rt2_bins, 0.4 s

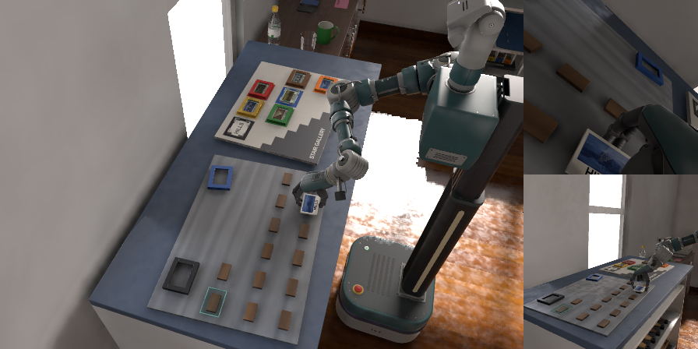R 379 220 31, -1 -1 -100, 100 9 -1, 49, tips 15 12 124, 24 76 126, 6 77 125, -10 40 60, -21 40 54. Base. Camera 263 1086 1144, 20 -63 -75, -95 -32 1

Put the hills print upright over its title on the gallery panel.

0 156 106 155 127 129 126 164 128 128 128 128 128 128 128 128 128 128 129 127 128 129 126 128 128 128
